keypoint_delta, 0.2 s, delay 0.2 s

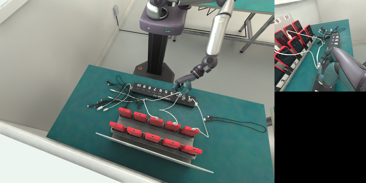R 208 672 307, -17 63 -75, -96 5 26, 4, tips 16 33 106, 20 59 109, 7 45 62, -10 43 55, -22 42 51. Base. Camera 754, -5 89 45, 100 6 0

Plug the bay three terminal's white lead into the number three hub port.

R497510509495501503504501500t503508496i500491495m500500500r500500500l500500501 B500500500
